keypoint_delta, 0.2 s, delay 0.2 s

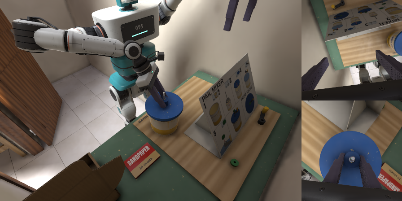R 24 476 477, 42 90 -12, -27 0 -96, 39. L 328 222 641, 0 100 0, -78 0 -62, 128. Camera 657, -5 70 71, 100 7 0

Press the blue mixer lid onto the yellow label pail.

R502499500493502492499502511 L502501499500500499500500500
